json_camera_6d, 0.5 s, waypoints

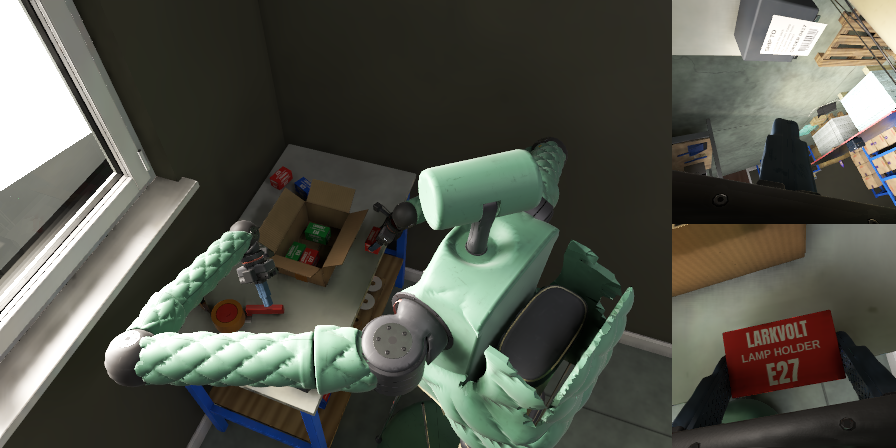R 149 54 1905, -40 40 83, 42 -72 55, 83. L -200 229 1534, 31 94 12, 82 -20 -54, 0. Base. Camera 1597, -7 -63 -77
{"right": {"position": [0.149, 0.054, 1.905], "rotation": [-0.815, -0.569, -0.114, 0.424, -0.718, 0.552], "gripper": 0.083}, "left": {"position": [-0.200, 0.229, 1.534], "rotation": [0.485, -0.268, 0.832, 0.817, -0.200, -0.540], "gripper": 0.000}, "base": [0.000, 0.000, 0.000]}

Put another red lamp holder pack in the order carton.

{"right": {"position": [0.137, -0.033, 1.793], "rotation": [-0.816, -0.565, -0.121, 0.413, -0.717, 0.561], "gripper": 0.080}, "left": {"position": [-0.210, 0.223, 1.593], "rotation": [0.379, -0.714, 0.589, 0.852, 0.019, -0.524], "gripper": 0.000}, "base": [0.000, 0.000, 0.000]}
